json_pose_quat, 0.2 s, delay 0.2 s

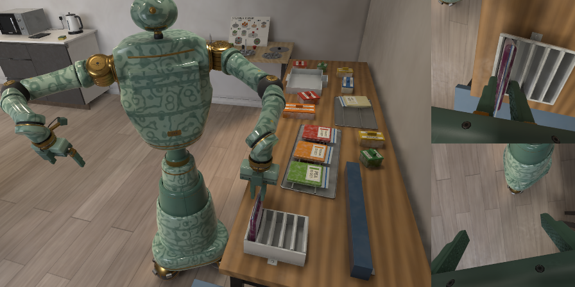R 294 -398 1094, -31 15 -94, 42 91 0, 110. L 588 221 1039, 0 -3 -100, 51 86 -3, 20. Base. Camera 1238 -25 1702, -82 15 -55, 22 97 -6
{"right": {"position": [0.294, -0.398, 1.094], "rotation": [0.172, -0.213, -0.961, -0.037], "gripper": 0.110}, "left": {"position": [0.588, 0.221, 1.039], "rotation": [0.005, 0.262, 0.965, -0.015], "gripper": 0.020}, "base": [0.000, 0.000, 0.000]}

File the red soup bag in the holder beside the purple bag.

{"right": {"position": [0.294, -0.397, 1.094]}, "left": {"position": [0.588, 0.221, 1.082]}}
